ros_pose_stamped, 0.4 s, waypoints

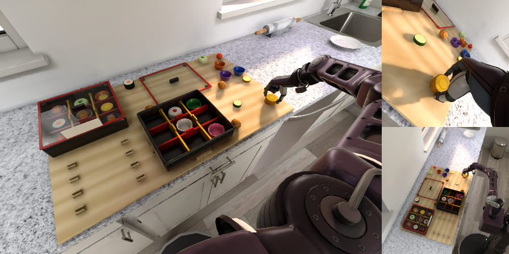R 390 -603 946, 0 0 -100, 99 16 0, 28, tips 13 10 105, 13 66 106, 5 36 63, -8 34 56, -18 32 50. Base. Camera 114 -44 1420, 53 -32 -79, -52 -85 0
pose: {position: {x: 0.3898, y: -0.6033, z: 0.9461}, orientation: {x: -0.649, y: -0.761, z: -0.001, w: 0.002}}
gripper: {position: 0.0285}
thumb: {thumb_x: 0.0130, thumb_y: 0.0103, thumb_z: 0.1049}
index: {index_x: 0.0127, index_y: 0.0663, index_z: 0.1057}
middle: {middle_x: 0.0054, middle_y: 0.0365, middle_z: 0.0627}
ring: {ring_x: -0.0084, ring_y: 0.0336, ring_z: 0.0558}
little: {little_x: -0.0184, little_y: 0.0325, little_z: 0.0496}
base: {forward: 0.0000, left: 0.0000, turn_left: 0.000}

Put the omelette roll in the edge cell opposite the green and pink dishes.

pose: {position: {x: 0.3897, y: -0.6035, z: 0.9520}, orientation: {x: -0.649, y: -0.761, z: -0.001, w: 0.002}}
gripper: {position: 0.0123}
thumb: {thumb_x: 0.0130, thumb_y: 0.0153, thumb_z: 0.1039}
index: {index_x: 0.0127, index_y: 0.0613, index_z: 0.1047}
middle: {middle_x: 0.0054, middle_y: 0.0365, middle_z: 0.0579}
ring: {ring_x: -0.0084, ring_y: 0.0336, ring_z: 0.0528}
little: {little_x: -0.0178, little_y: 0.0333, little_z: 0.0466}
base: {forward: 0.0000, left: -0.0002, turn_left: 0.000}
